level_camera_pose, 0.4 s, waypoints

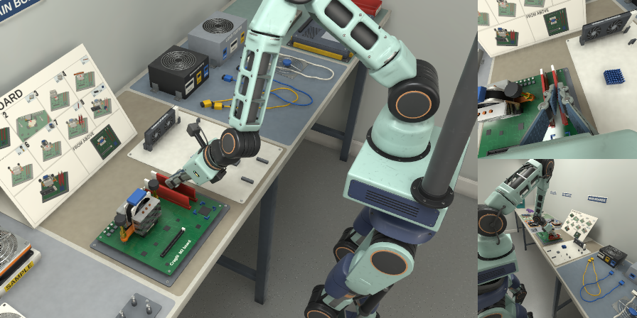R -150 947 935, -59 74 32, 48 0 88, 4. Base. Camera 1008, 1 68 73, 100 -2 0
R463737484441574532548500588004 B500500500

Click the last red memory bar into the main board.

R462739484442575532548500588000
